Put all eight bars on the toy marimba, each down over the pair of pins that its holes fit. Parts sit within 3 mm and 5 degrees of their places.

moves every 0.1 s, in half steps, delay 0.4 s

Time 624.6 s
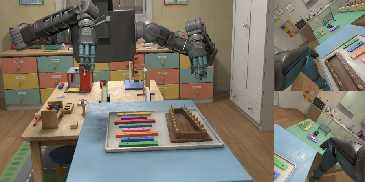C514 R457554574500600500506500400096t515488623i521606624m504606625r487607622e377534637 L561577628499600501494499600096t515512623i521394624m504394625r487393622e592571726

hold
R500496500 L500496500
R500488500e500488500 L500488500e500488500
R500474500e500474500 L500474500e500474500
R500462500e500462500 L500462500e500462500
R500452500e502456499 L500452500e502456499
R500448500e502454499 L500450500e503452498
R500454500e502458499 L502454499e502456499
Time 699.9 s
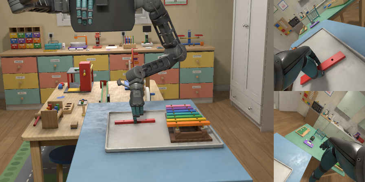C514 R457514574500600500506500400096t515488623i521606624m504606625r487607622e377495637 L494633648500600500492500600010t515471625i515435625m506456567r490460559e552569741

L564436436e545480453
L572450430e547478449
L577464426500502500500e541478451
L578474425
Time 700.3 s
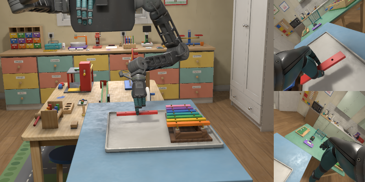C514 R457514574500600500506500400096t515488623i521606624m504606625r487607622e377495637 L498621644500600500492500600010t515471625i515435625m506456564r490458557e556568739

L580480424
L582488422
L580496421500502500500
L580504421
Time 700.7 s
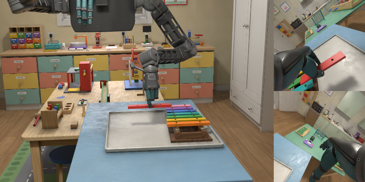C514 R457515574500600500506500400096t515488623i521606624m504606625r487607622e377495637 L513610630500600500493500600011t515471625i515435625m506455563r490458556e565564729

L582512422
L580520424499500498500
L570528434
L552534450
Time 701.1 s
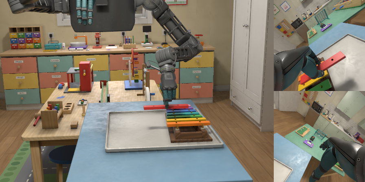C514 R457514574500600500506500400096t515488623i521606624m504606625r487607622e377495637 L530607613499600500494500600011t515471625i515435625m506455563r490458556e570559719

L531532471
L511522489
L503512498
hold
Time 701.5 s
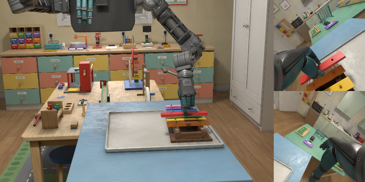C514 R457514574500600500506500400096t515488623i521606624m504606625r487607622e377495637 L546611597500600500495500600011t515471625i515435625m506455563r490458556e571557709

hold
hold
hold
hold
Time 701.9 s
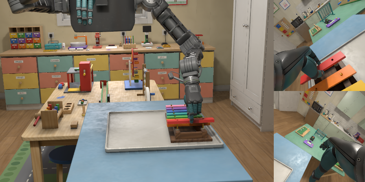C514 R457514574500600500506500400096t515488623i521606624m504606625r487607622e377495637 L550616593500600500495500600011t515471625i515435625m506455563r490458556e569558706

L500502500
L498506501500500503500
L498510501
L500512500
L500510500
L500508500
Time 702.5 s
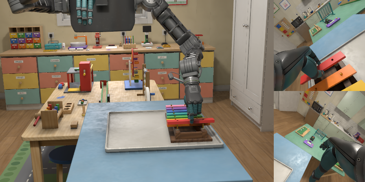C514 R457514574500600500506500400096t515488623i521606624m504606625r487607622e377495637 L550617593500600500495500600011t515471625i515435625m506455563r490458556e569558706

L500510500
L500512500
L500510500
L500510500
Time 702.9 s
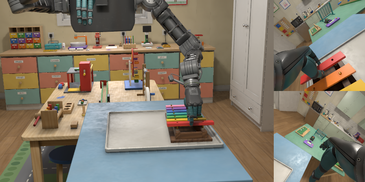C514 R457514574500600500506500400096t515488623i521606624m504606625r487607622e377495637 L550619593499600500495500600011t515471625i515435625m506455563r490458556e569558706

L500510500
L498510501
L500508500
L500504500
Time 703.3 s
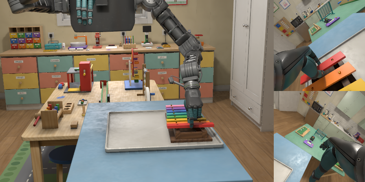C514 R457514574500600500506500400096t515488623i521606624m504606625r487607622e377495637 L550621593499600500495500600011t515471625i515435625m506455563r490458556e568559706

hold
hold
Lt501494499i501506499
Lt500501500i500501500
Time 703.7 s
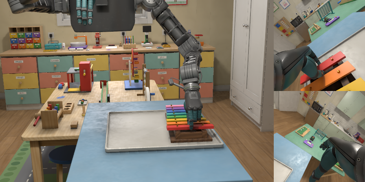C514 R457514574500600500506500400096t515488623i521606624m504606625r487607622e377495637 L550623593499600500495500600011t515471625i515435625m506455563r490458556e567559706

Lt500502500i500498500
L500502500t500504500i500496500
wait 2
Lt500503500i500500499
Lt500503500i500501500
L500496500t500504500
L500486500
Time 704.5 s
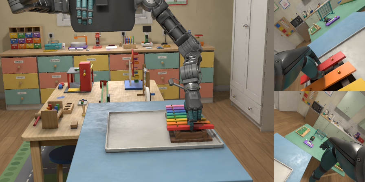C514 R457514574500600500506500400096t515488623i521606624m504606625r487607622e377495637 L550623593499600500495500600015t515473625i516431626m506455563r490458556e567559706

L500468503t500504500
L500448503
L500432510t500501500m500501504r500501504
L498418524t500499500m500500506r500502506
L496420538t500498500i499499500m500500506r500502506
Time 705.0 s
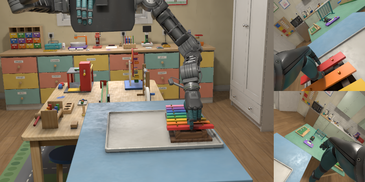C514 R457514574500600500506500400096t515488623i521606624m504606625r487607622e377495637 L550622593499600500495500600017t515476624i516431626m506455563r490458556e568559706

L496432548m500500503r500501505
L497450545m500500502r500500504
L497466532m500500502
L499480518
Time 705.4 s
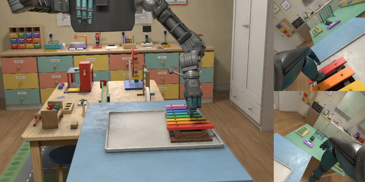C514 R457514574500600500506500400096t515488623i521606624m504606625r487607622e377495637 L550608596499600500495500600019t515478624i516432626m506456567r490459560e573556708

Lm500500502
L501498502m500500502
hold
Lm500500502
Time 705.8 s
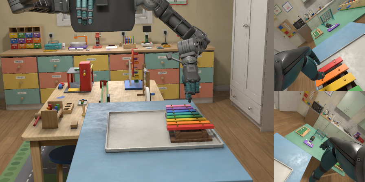C514 R457514574500600500506500400096t515488623i521606624m504606625r487607622e377495637 L550597605499600500495500600018t515476624i515430626m507456570r490460565e579551715

hold
hold
hold
hold
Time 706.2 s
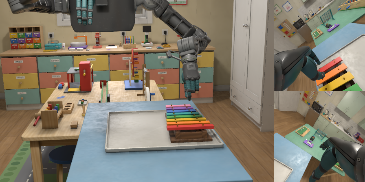C514 R457514574500600500506500400096t515488623i521606624m504606625r487607622e377495637 L550595606499600500495500600018t515476624i515430626m507456572r490460566e579550716

hold
hold
hold
hold
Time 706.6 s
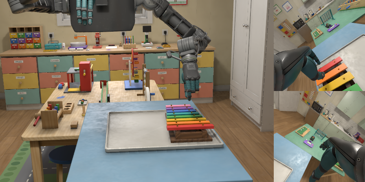C514 R457514574500600500506500400096t515488623i521606624m504606625r487607622e377495637 L550596606499600500495500600018t515476624i515430626m507456574r490460566e579550716

hold
hold
hold
hold
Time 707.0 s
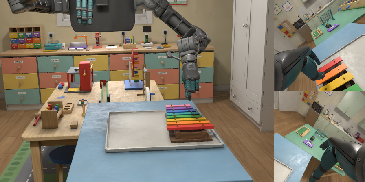C514 R457514574500600500506500400096t515488623i521606624m504606625r487607622e377495637 L550596606499600500495500600018t515476624i515430626m507456574r490460566e579550716

done
